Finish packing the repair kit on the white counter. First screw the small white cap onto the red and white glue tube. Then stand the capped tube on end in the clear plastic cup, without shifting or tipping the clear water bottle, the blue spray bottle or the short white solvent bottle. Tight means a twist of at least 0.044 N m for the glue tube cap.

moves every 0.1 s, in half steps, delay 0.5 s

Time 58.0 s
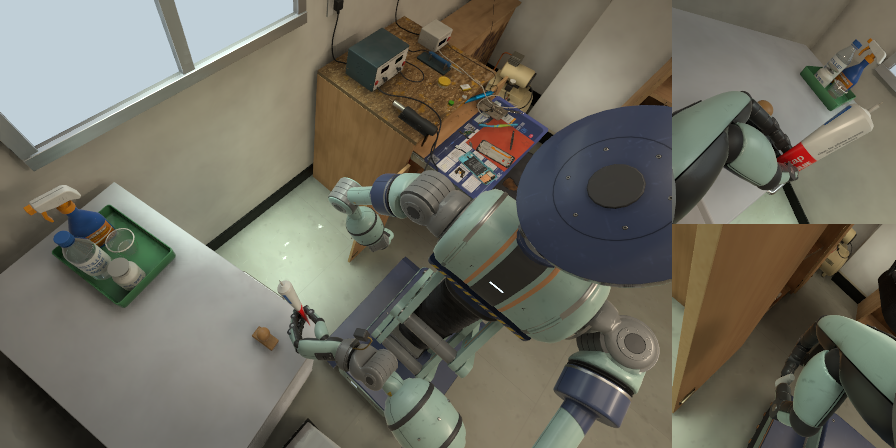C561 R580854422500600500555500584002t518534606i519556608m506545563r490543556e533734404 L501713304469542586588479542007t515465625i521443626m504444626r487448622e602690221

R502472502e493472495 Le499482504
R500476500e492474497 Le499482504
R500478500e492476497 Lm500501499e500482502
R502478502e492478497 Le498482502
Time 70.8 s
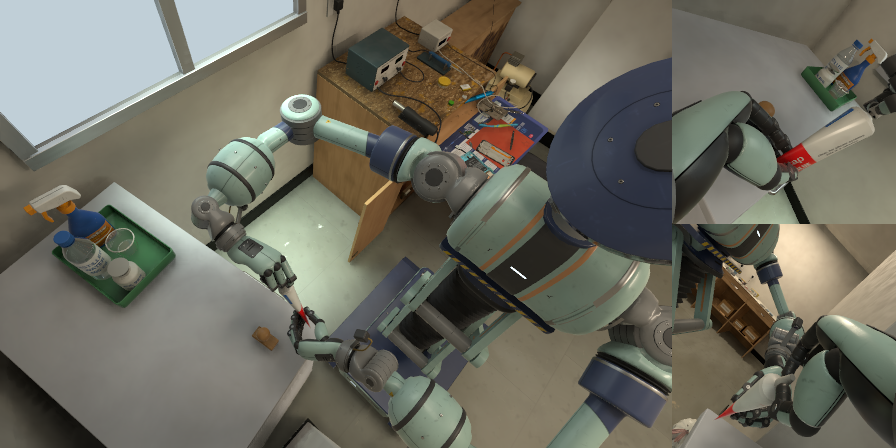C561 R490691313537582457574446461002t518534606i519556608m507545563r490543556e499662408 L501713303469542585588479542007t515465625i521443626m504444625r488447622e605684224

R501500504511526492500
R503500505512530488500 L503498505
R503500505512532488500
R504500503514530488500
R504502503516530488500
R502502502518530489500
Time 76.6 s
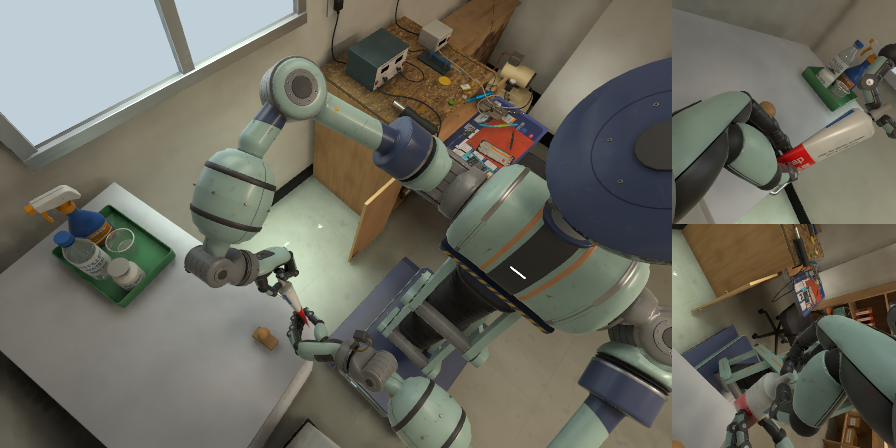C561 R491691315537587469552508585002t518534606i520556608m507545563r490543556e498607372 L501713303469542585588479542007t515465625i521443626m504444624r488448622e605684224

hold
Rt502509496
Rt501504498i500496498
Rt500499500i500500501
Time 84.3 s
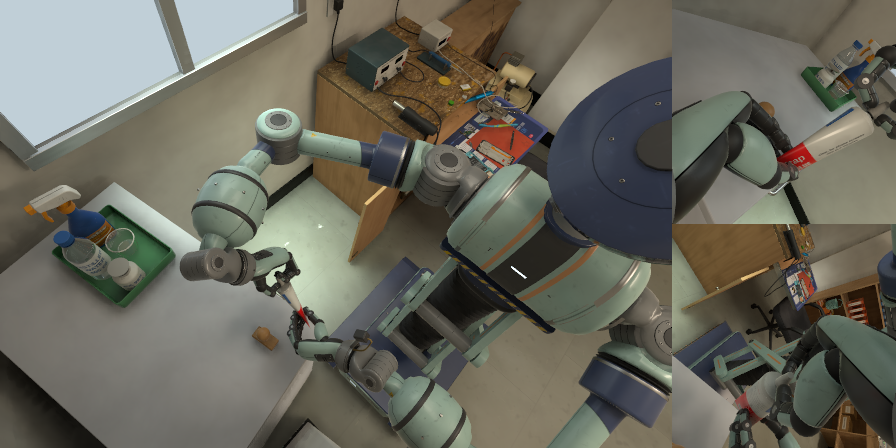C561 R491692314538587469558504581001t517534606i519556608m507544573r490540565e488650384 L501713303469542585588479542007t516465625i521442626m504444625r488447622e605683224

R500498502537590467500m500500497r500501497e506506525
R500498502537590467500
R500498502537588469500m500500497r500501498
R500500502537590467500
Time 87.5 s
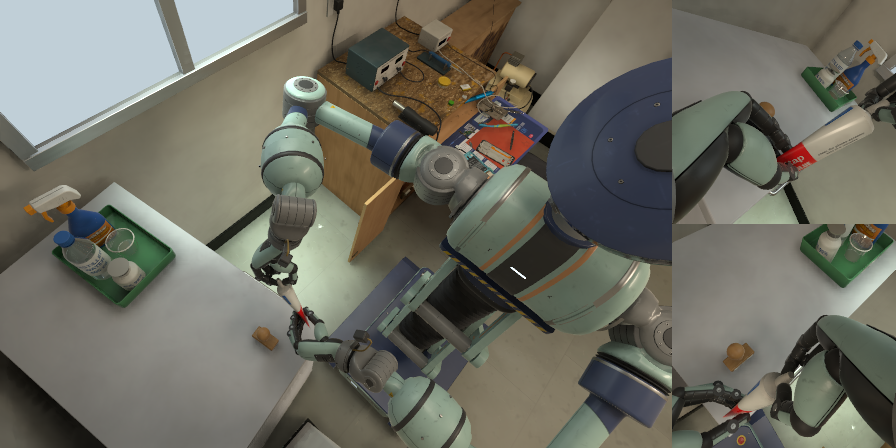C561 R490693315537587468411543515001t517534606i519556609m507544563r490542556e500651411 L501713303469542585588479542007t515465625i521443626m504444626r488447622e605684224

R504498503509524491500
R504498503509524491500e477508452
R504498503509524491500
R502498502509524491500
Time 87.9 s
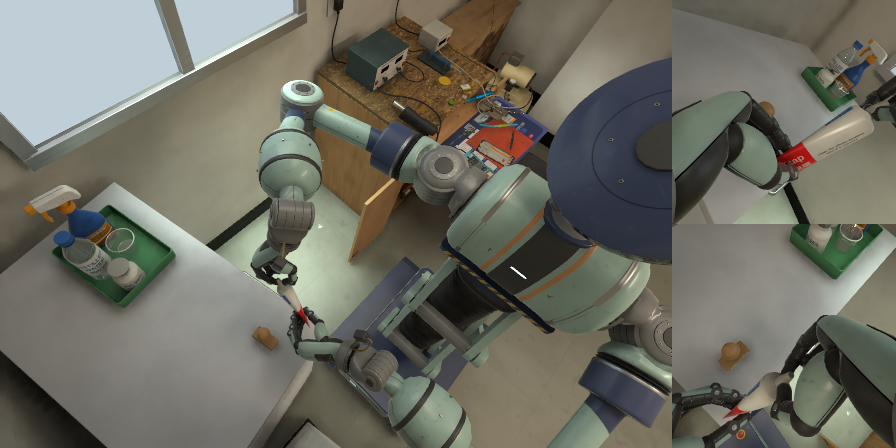C561 R490693315538587469416546528001t517534606i519556609m507544563r490542556e498652407 L501713303469542585588479542007t515465625i521443626m504444626r488447622e605684224

R502500502509518493500
R502500500505510497500
R504498503503508496500
R504498503505508497500
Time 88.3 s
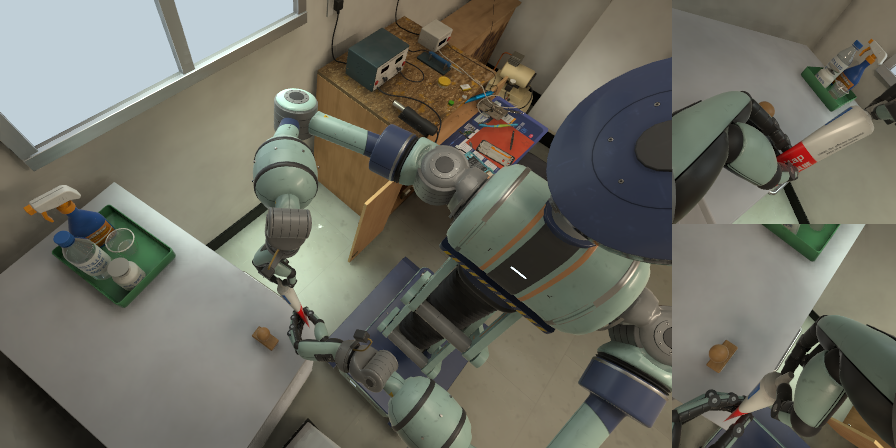C561 R490693315537587468426549546001t517534606i519556609m507544563r490542556e495653402 L501713303469542586588479542007t515465625i521442626m504444626r488447622e605684224

R504498503500500500500 L504498503
R502500502
hold
hold
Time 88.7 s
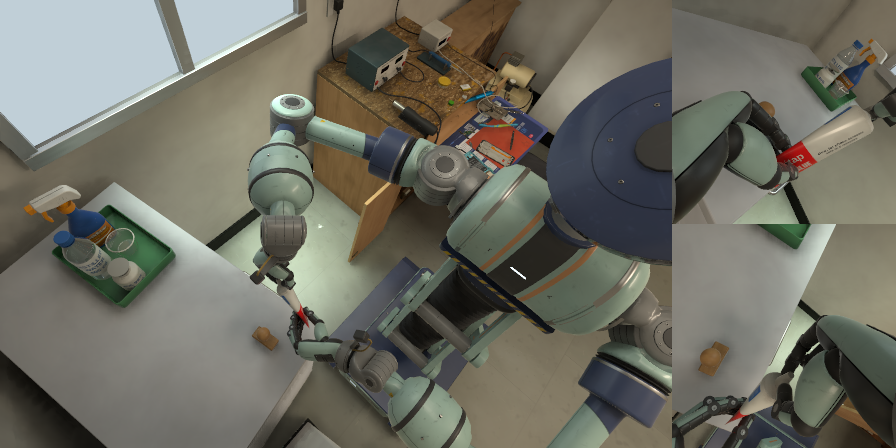C561 R490693315538587468433549556001t517534606i519556609m507544563r490542556e494653399 L501713303469542586588479542007t515465625i521442626m504444626r488447622e605683224

hold
Lt502485495i499513495m500500499r500503499
Lt501493498i500506498m500500499r500501499
Lt500501500i500499500m500500501r500499500
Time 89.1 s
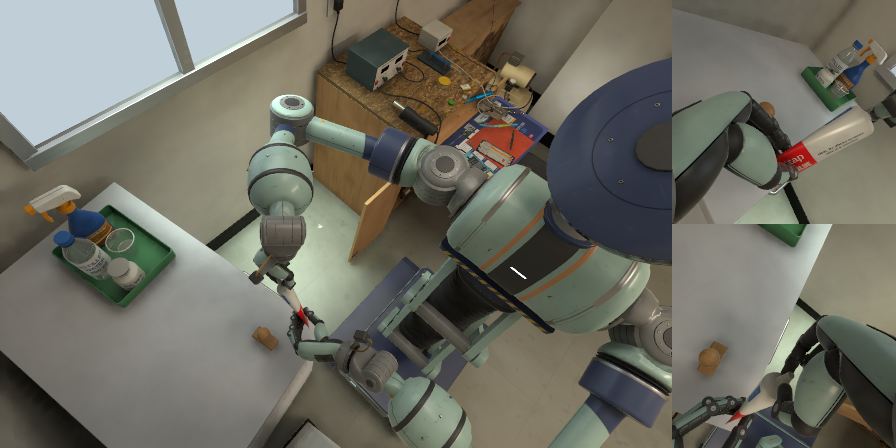C561 R490693315538587468433549556001t517534606i519556609m507544563r490542556e494653399 L501713303469542586588479542007t515465625i521442626m504443626r488447622e605683224

Lm500500501
Lt500501500m500499500r500499500
Li500500499r500499500
Lt500502500i500498500m500497500r500498500
Lt500505500i500495500m500494500r500494500
Lt500508500i500492500m500491500r500492499
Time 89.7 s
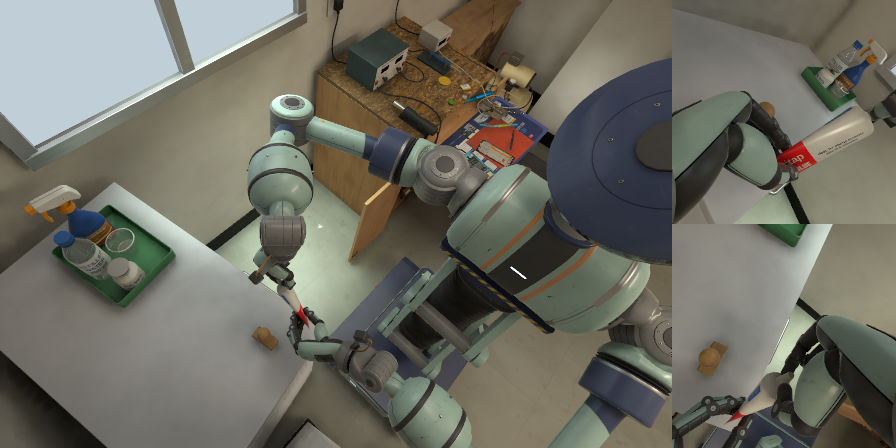C561 R490693315538587468433549556001t517534606i519556609m507544563r490542556e494653399 L501713303469542586588479542009t515466625i521441626m504443626r488446622e605683224

Lt500509499i500491499m500490499r500488499
Lt500508499i500492499m500491499
Li500495500m500494500r500490500
hold
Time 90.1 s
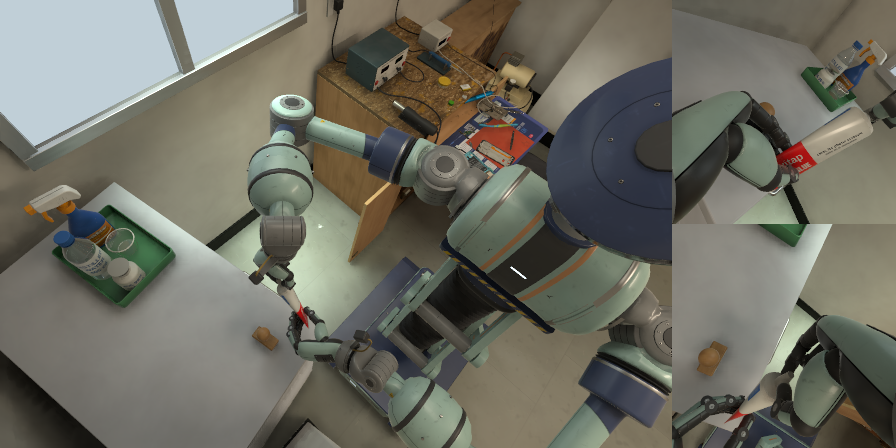C561 R490693315538587468433549556001t517534606i519556609m507544563r490542556e494653399 L501712303469542586588479542014t515468625i521438626m504440626r488443622e605683224

hold
hold
hold
Rt503515492i503484489m500501500r500501500
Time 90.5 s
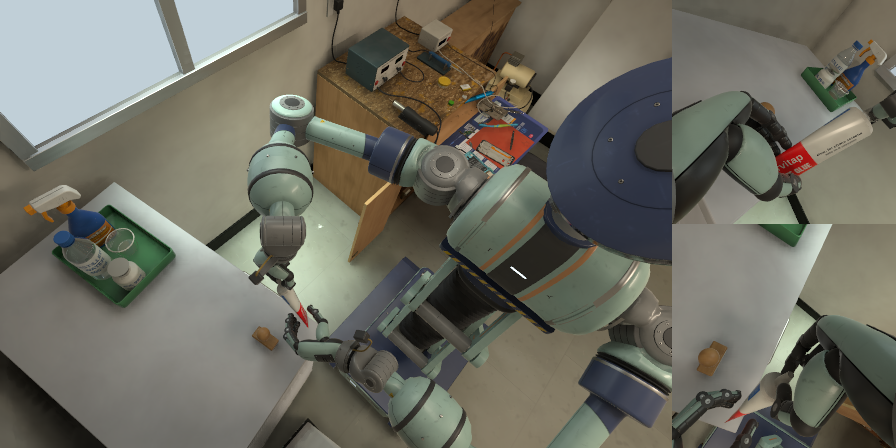C561 R490693315538587468433549556001t517534606i519556609m507544563r490542556e494653399 L501713303469542585588479542034t515478624i521428625m504429625r488431621e605683224

L507494495
L511488481
R497496506500500502500 L517480464
R488494512 L525472451
R477492521502500502500 L535460442
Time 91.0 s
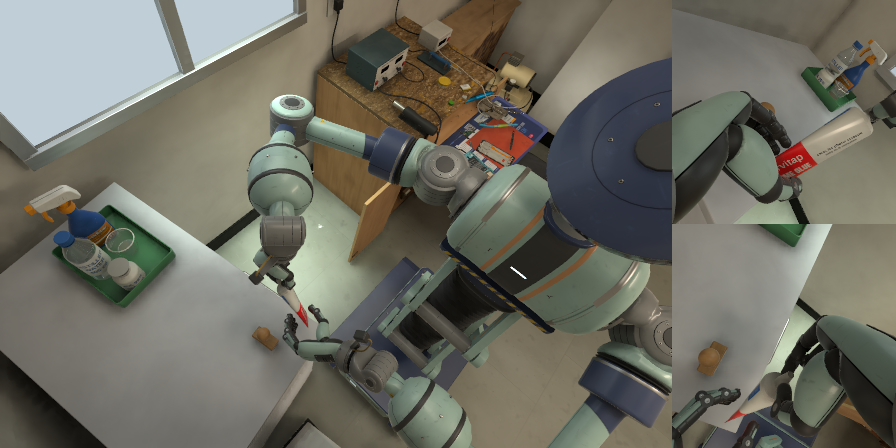C561 R490693315538587468433549556001t517534606i519556609m507544563r490542556e494653399 L501713303469542585588479542036t515479624i521428626m504428625r488427621e605683224

R466490525503500505500 L541450441e536420451
R455486532505502507500 L542448448
R446484538505502509500 L541450458
R437484543504500511500 L533462470
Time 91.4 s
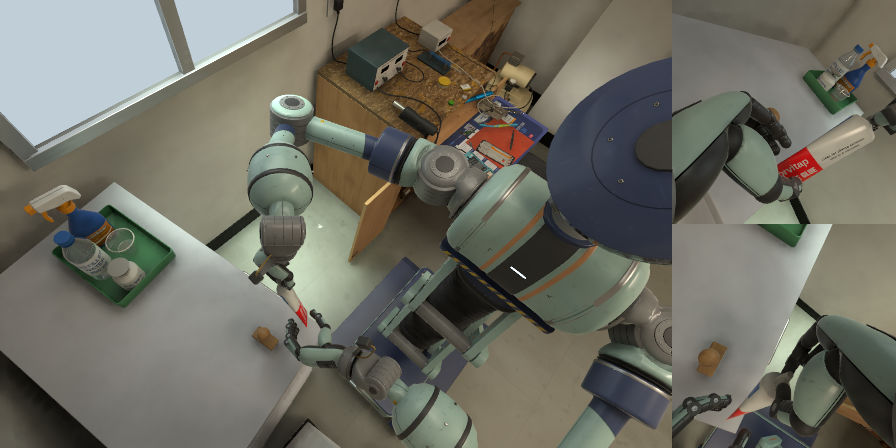C561 R489693316537587469433549556001t518534606i519556609m507545563r490543556e494653400 L503709297469542585588479542036t515479624i521428626m504428625r488427621e609678218

R431484542506500511500 L525474483
R427484542508502513500 L515486496
R426484537510502516500 L508496503
R426484536510502516500 L505500507
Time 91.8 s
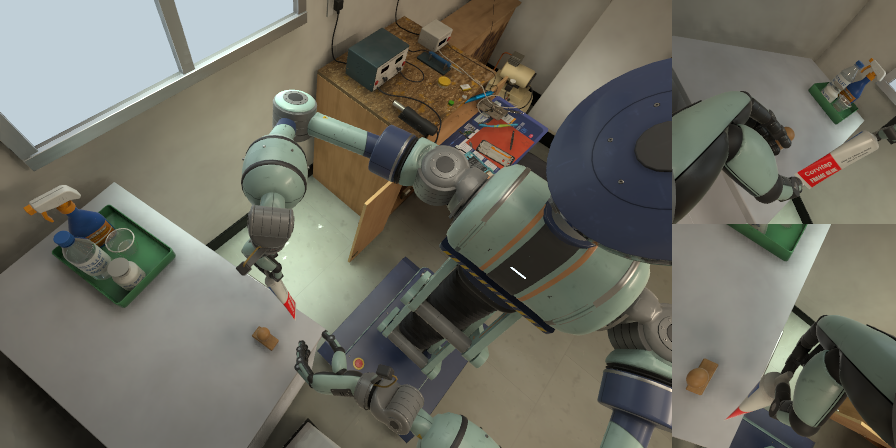C561 R481691322534590471431545558001t518534606i519556609m507545563r490543556e496652404 L511699283468542585588480543036t515479624i521428626m504428625r488427621e619665209

R426484536510502516500
R426486536512502516500
R426486536512502516500
R426486536510502518500
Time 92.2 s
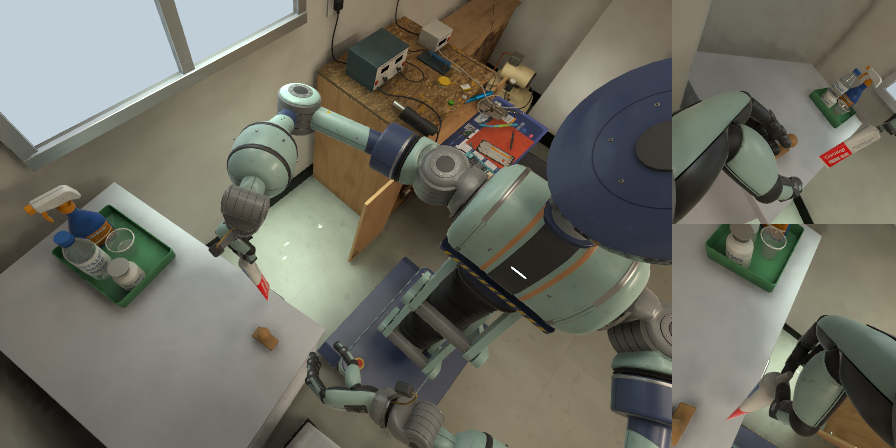C561 R465688331526593476428535560001t519534606i519556609m507545563r490543556e497651406 L515694279469542585588479542036t515479624i521428626m504428625r488427621e623661206

R428486536510502518500
R426486536510502516500e483500467
R426486536510502516500e481500463
R428484534510502518500e482504461
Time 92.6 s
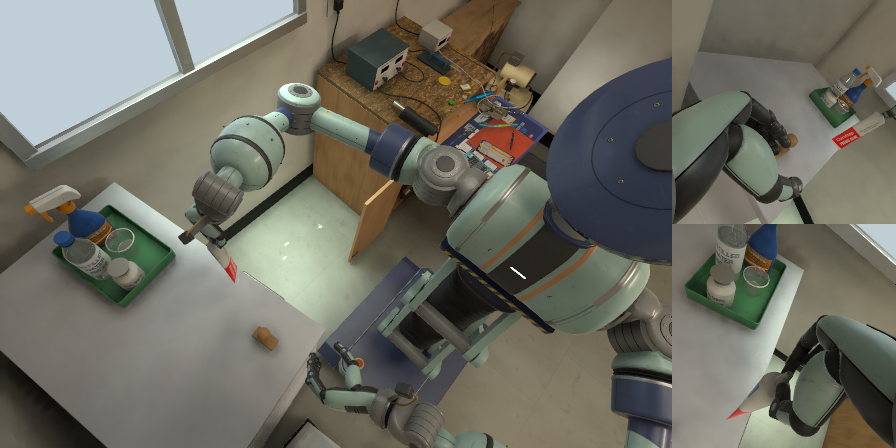C561 R448685338516597484426522563001t519534606i519556609m507545563r490543556e496651405 L515694279469542585588479542036t515479624i521428626m504428625r488427621e623661206

R431488532510502516500e480504459
R431488526508500513500
R437490519506500511500
R444494512505500509500
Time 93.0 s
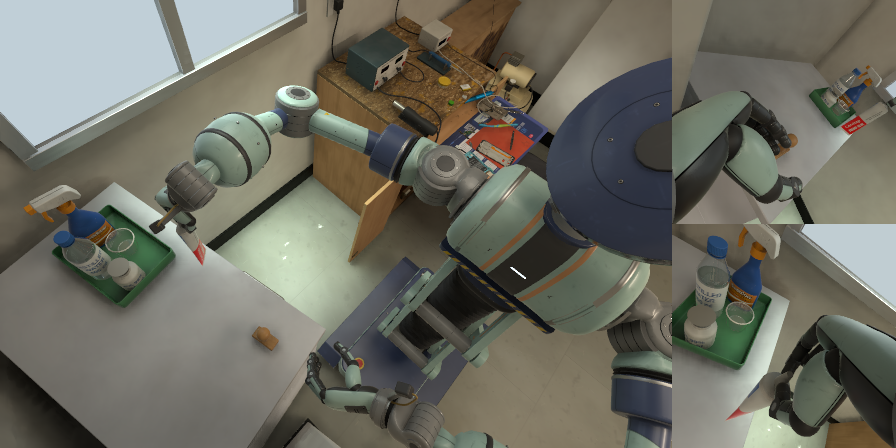C561 R430682347505599491425509566001t519534606i519556609m507545563r490543556e495650403 L515694279469542585588479542036t515479624i521428626m504428625r488427621e623661206

R447496502t500515492
R452498499
R458498496
R466498495
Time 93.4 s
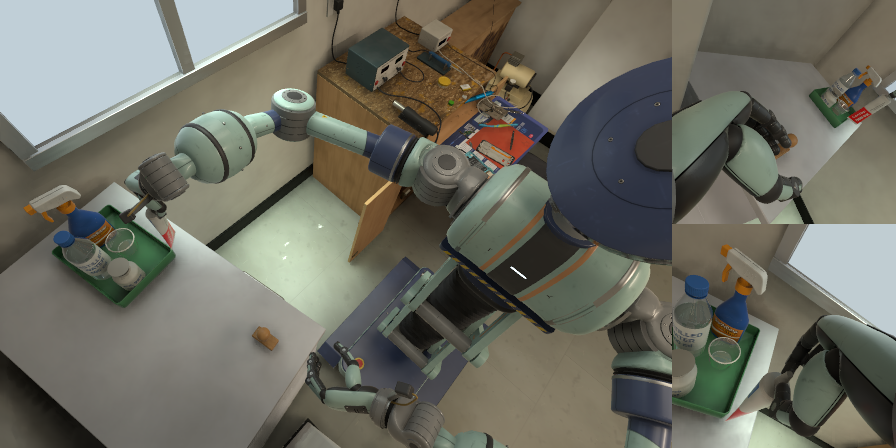C561 R414680353495600498425498566001t519534606i519556609m507545563r490543556e493650399 L515694279469542585588479542036t515479624i521428626m504428625r488427621e623661206

R472498496
R480498499
R486498500
R492498501
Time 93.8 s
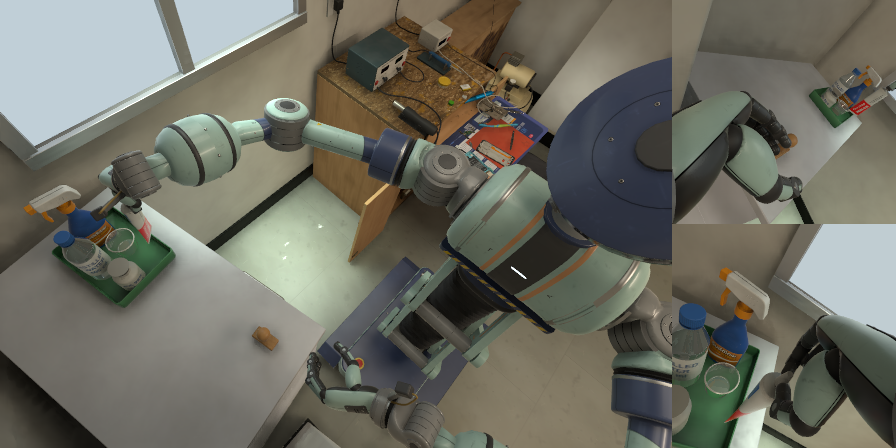C561 R403680354493600500425495566001t517534606i519556609m507545563r490543556e490650390 L515694279469542585588479542036t515479624i521428626m504428625r488427621e623661206

hold
R504500501500500502500
hold
R506498503
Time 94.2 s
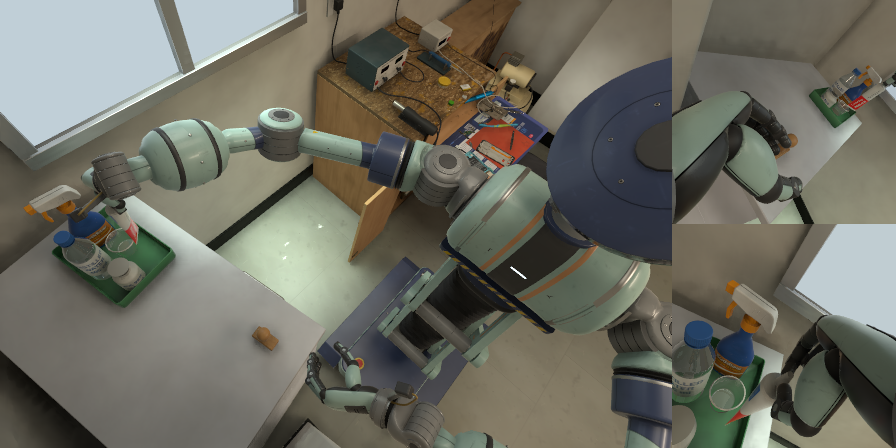C561 R396680353493600500425495566001t517534606i519556609m507545563r490543556e488650384 L515694279469542585588479542036t515479624i521428626m504428625r488427621e623661206

hold
R502500502
R493504503498504502500
R485508504497506504500
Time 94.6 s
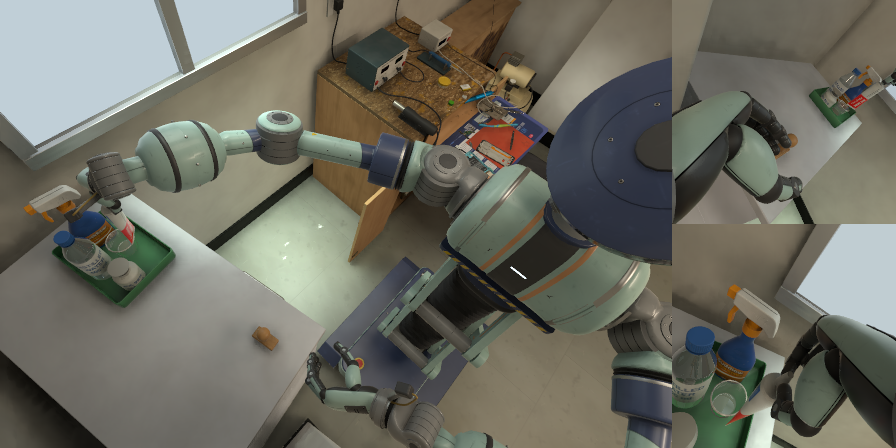C561 R395680353492600500425494566001t517534606i519556609m507545563r490543556e488650384 L515694279469542585588479542036t515479624i521428626m504428625r488427621e623661206

R477510505499508504500
R473512506499510504500
R477514503497508504500
R485514504
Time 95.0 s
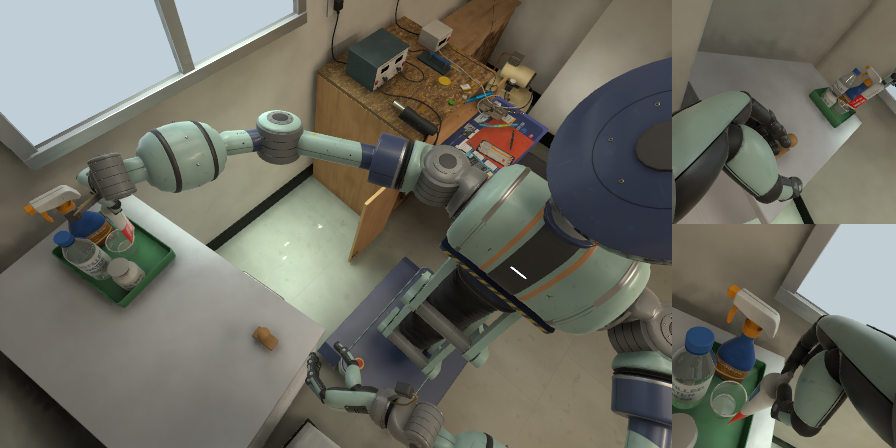C561 R394680353491600499426494567001t517534606i519556609m507545563r490543556e488650383 L515694279469542585588479542036t515479624i521428626m504428625r488427621e623661206

R491510505
R497508504
R502504502
hold
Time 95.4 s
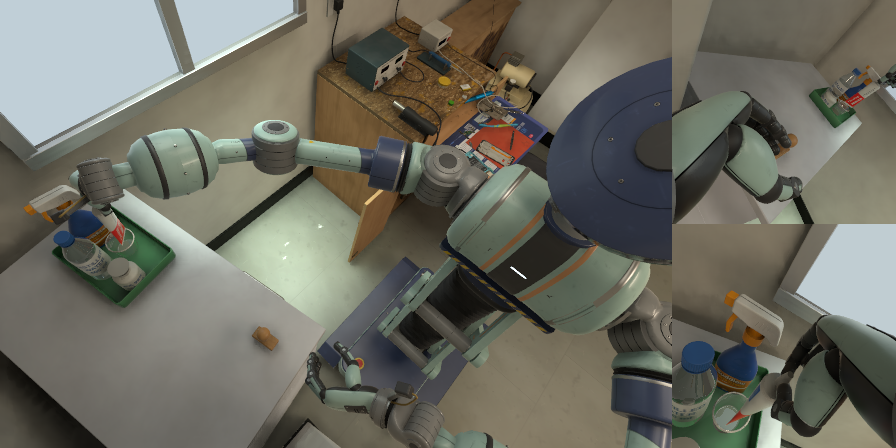C561 R387683354489599499431493572001t517534606i519556609m507545563r490543556e487650375 L515694279469542585588479542036t515479624i521428626m504428625r488427621e623661206

hold
R510498501
hold
hold
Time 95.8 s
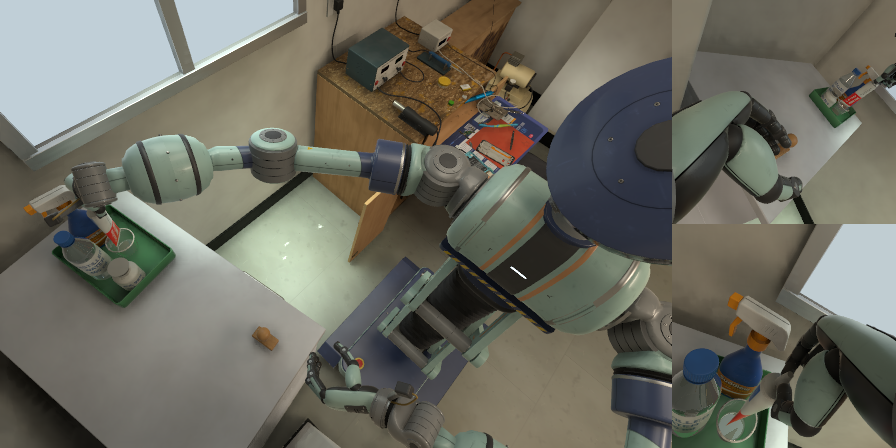C561 R385685354489599499431493572001t517534606i519556609m507545563r490543556e486650371 L515694279469542585588479542036t515479624i521428626m504428625r488427621e623661206

R510498501
hold
R510496501
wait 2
R510500503
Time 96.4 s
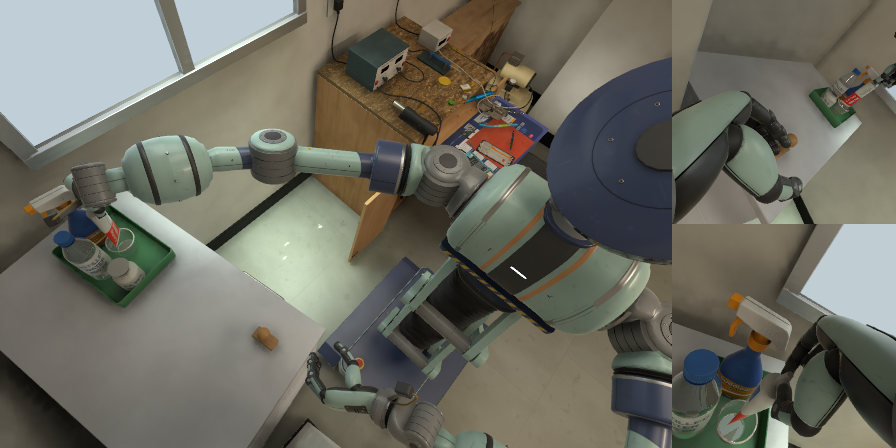C561 R385685354488599499431493572001t517534606i519556609m507545563r490543556e486650371 L515694279469542585588479542036t515479624i521428626m504428625r488427621e623661206

R510504503
R510508503
R510510503500502502500
R510510503
R510510503
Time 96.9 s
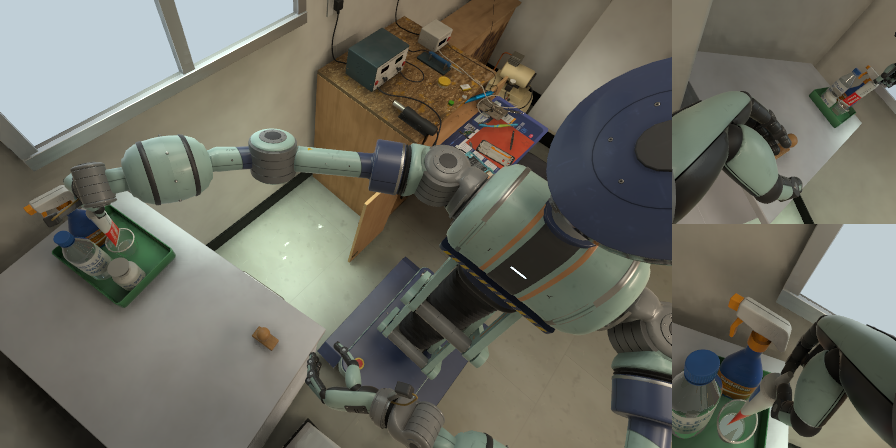C561 R385685354488599499431493572001t517534606i519556609m507545563r490543556e486650371 L515694279469542585588479542036t515479624i521428626m504428625r488427621e623661206

R508508503
R508510503
R510510501
R510510503
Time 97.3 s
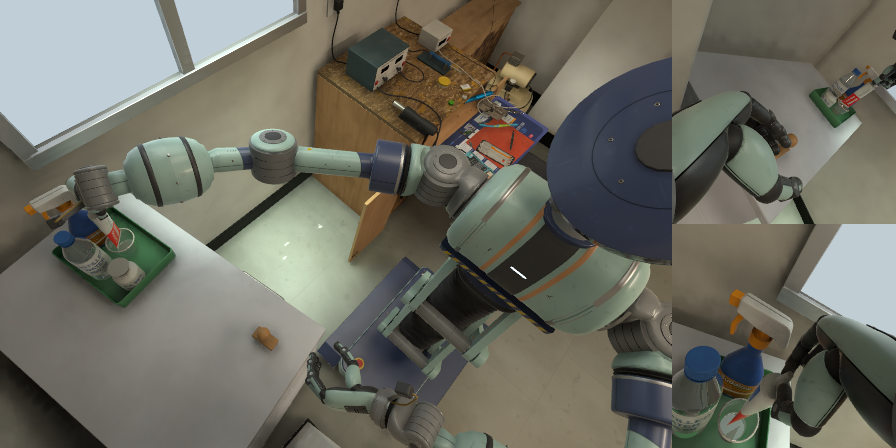C561 R385687354488599499431492572001t517534606i519556609m507545563r490543556e486651372 L515694279469542585588479542036t515479624i521428626m504428625r488427621e623661206

R508510503
R508510503
R510510501
R510510501
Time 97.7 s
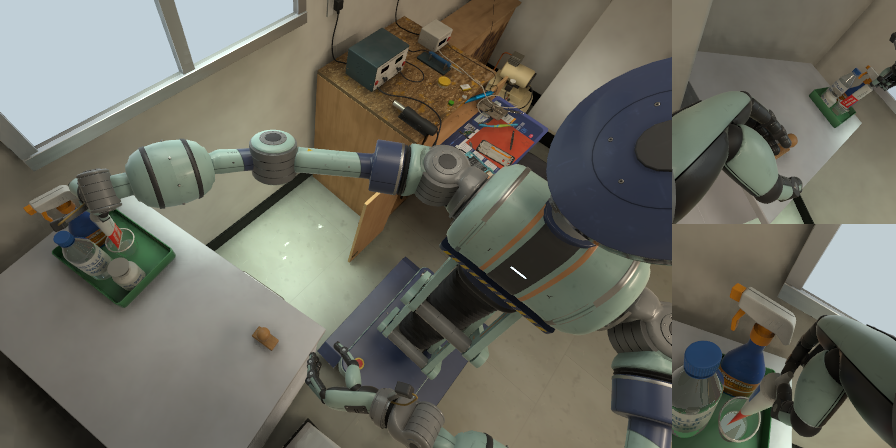C561 R385689354488599499431492572001t517534606i519556609m507545563r490543556e486652372 L515694279469542585588479542036t515479624i521428626m504428625r488427621e623661206

R508510503
R508510503i504484488
R508508501
R508508501t503514493
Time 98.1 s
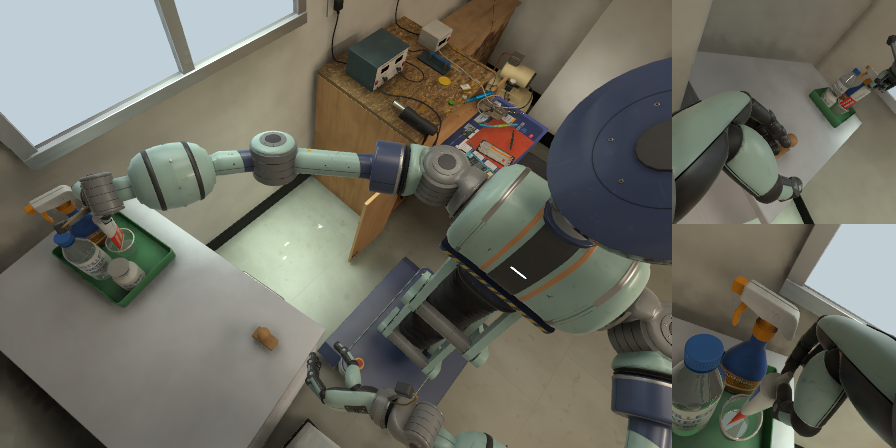C561 R385692354488599499431492572001t517534606i519556609m507545563r490543556e486653373 L515694279469542585588479542036t515479624i521428626m504428625r488427621e623661206

R508510503
R510510503
R510512503
R508514503
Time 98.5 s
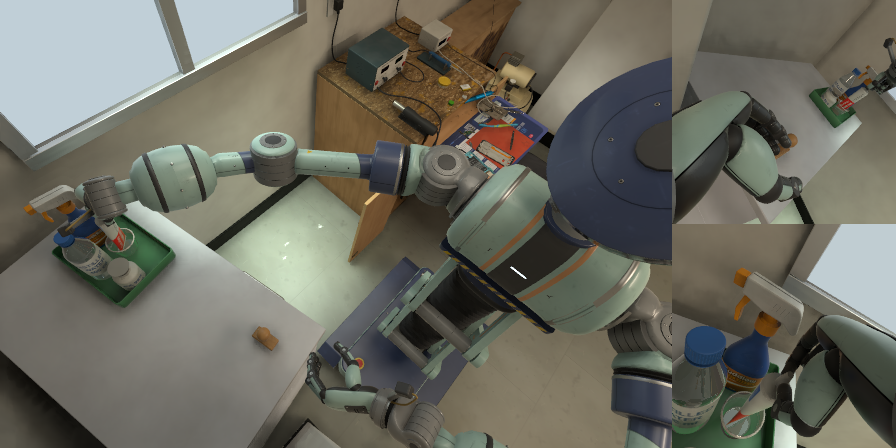C561 R385694354488599499431492572001t517534606i518556609m507545563r490543556e486654373 L515694279469542585588479542036t515479624i521428626m504428625r488427621e623661206

R506514503
R508498503 L503500505
hold
L501500506
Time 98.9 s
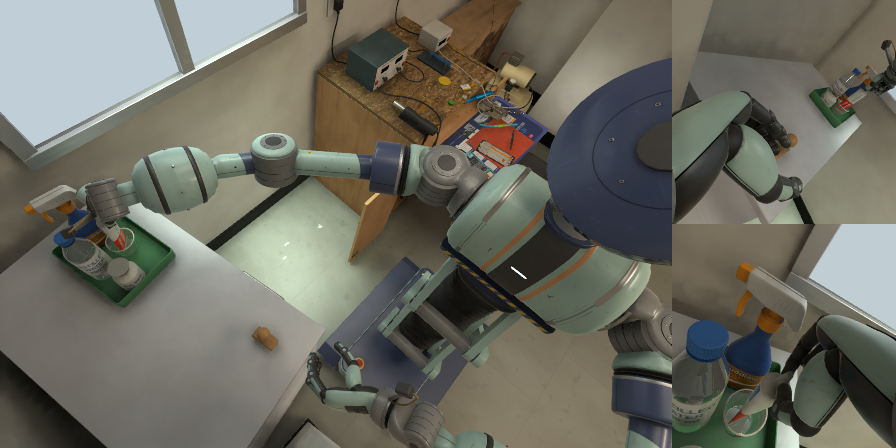C561 R385696354487599499431492572001t517534606i518556609m507545563r490543556e487655373 L515694279469542585588479542036t515479624i521428626m504428625r488427621e623661206

hold
hold
hold
hold
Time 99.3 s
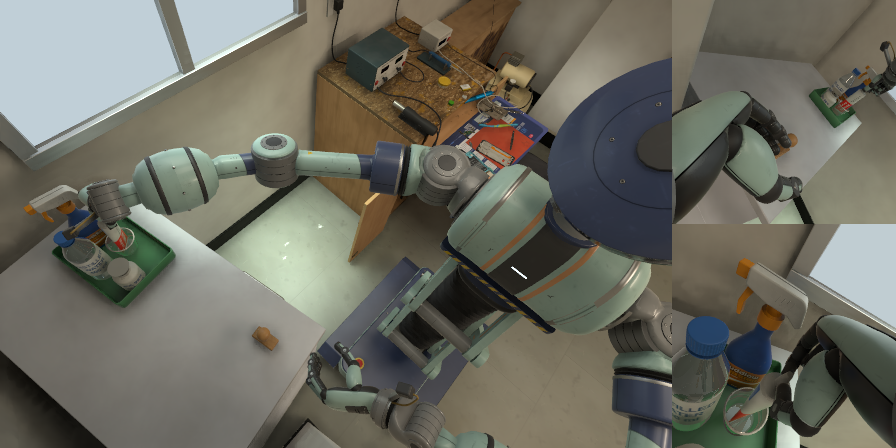C561 R385697354488599499431492572002t518534606i519556608m507545563r490543556e487655373 L515694279469542585588479542036t515479624i521428626m504428625r488427621e623661206

hold
hold
R508500503
hold
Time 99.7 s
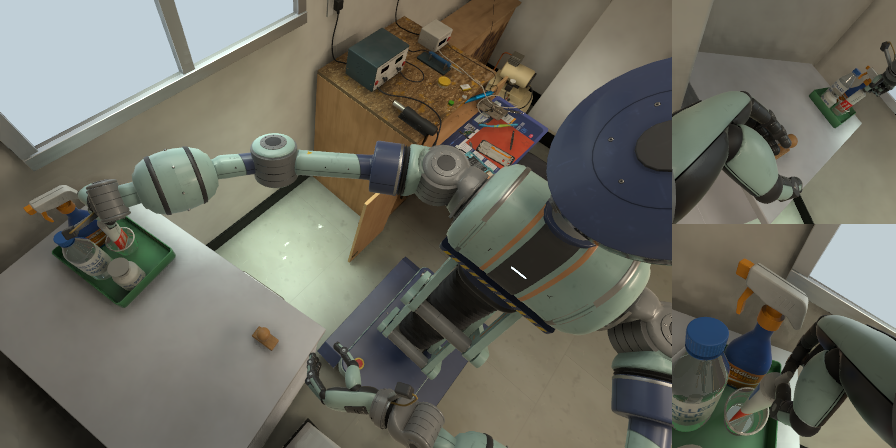C561 R385697354488599499431492572002t518534606i519556608m507545563r490543556e487655373 L515694279469542585588479542036t515479624i521428626m504428625r488427621e622660206

R508502503
R508504501
R508504501
R508506501
hold
R508500503 L503500505
hold
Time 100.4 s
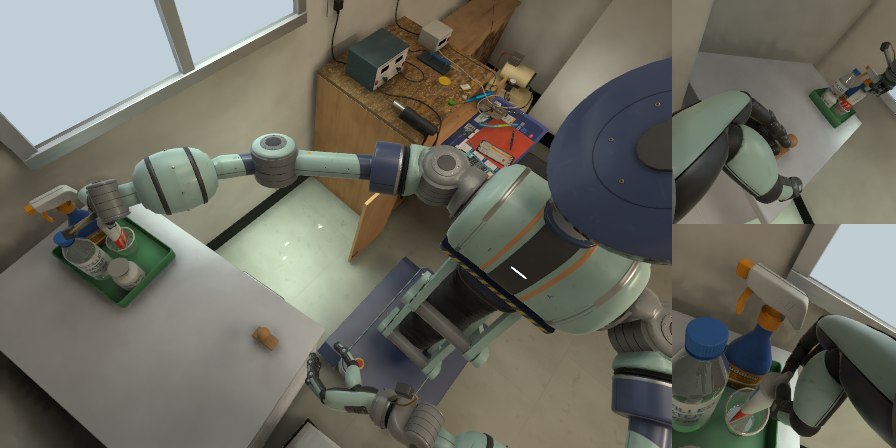C561 R385697354488599499431492572002t518534606i519556608m507545563r490543556e487656373 L515694279469542585588479542036t515479624i521428626m504428625r488427621e622660206

L503500507
hold
R508500503
hold
Rt501514493
Rt500507497i502492495
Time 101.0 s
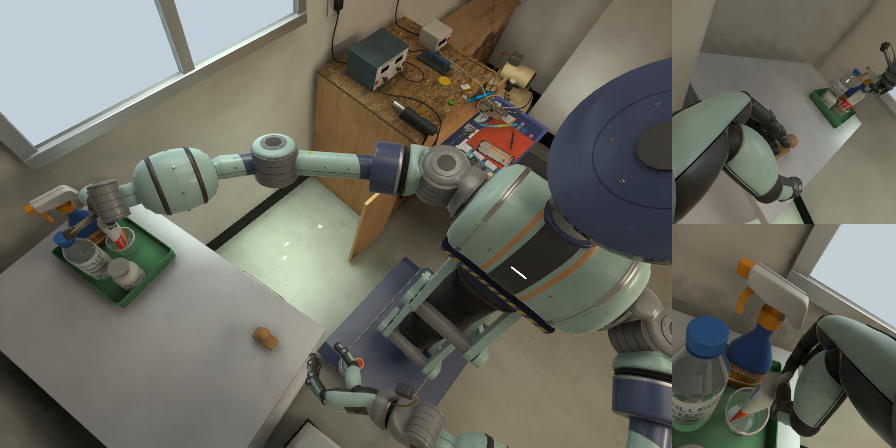C561 R385697354488599499431492572002t518534606i519556608m507545563r490543556e487656373 L515694278469542585588479542036t515479624i521428626m504428625r488427621e623660206

Rt500499500i500499500
Ri500501500
Rt500499500
Rt500499500i500501500
Rt500498500i500502500
Rt500494500i499506499m500500501r500500501
Rt499491500i498511499m500499505r500498505
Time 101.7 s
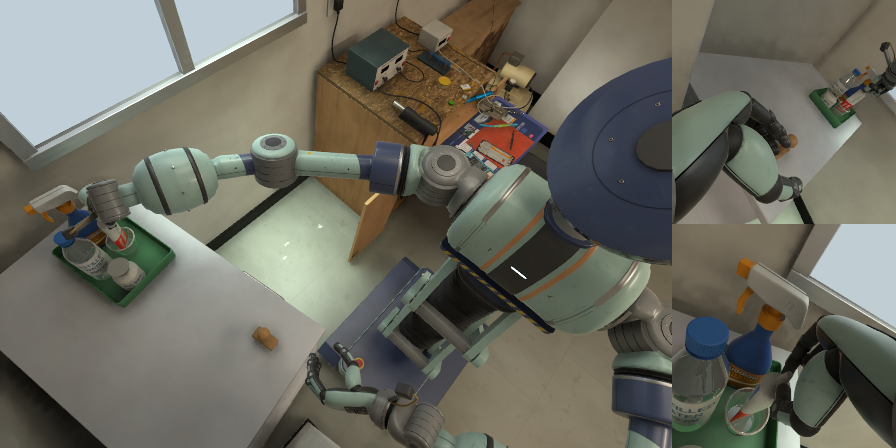C561 R385697354488599499431492572002t518533607i519556609m507545563r490543556e487656373 L515694278469542585588479542036t515479624i521428626m504428625r488427621e623660206

Rt499492501m500499506r500499505
Rt499497500i499506500m500500506r500499505
Rt500501500m500500506r500499505
Rm500500505
Rr500499503
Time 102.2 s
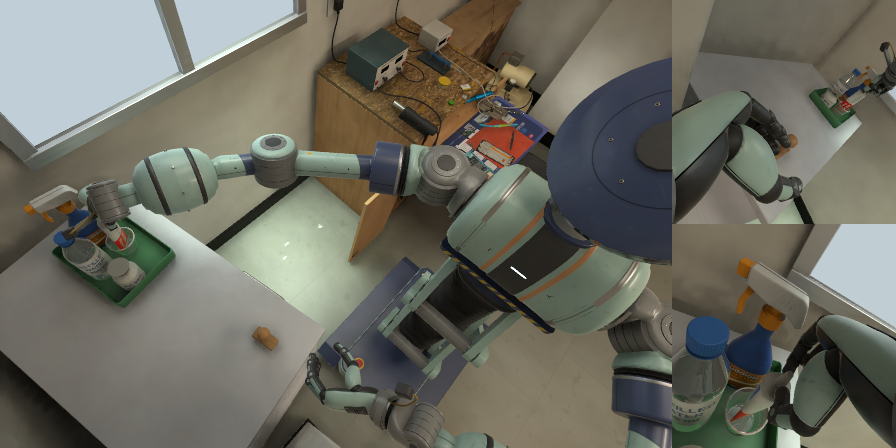C561 R385697354488599499431492572012t518527606i518563608m507545564r490543557e487656373 L515694278469542585588479542036t515479624i521428626m504428625r488427621e623660206

Rm499500502
R510492503r500500501
R512480504r500500501
R516466504
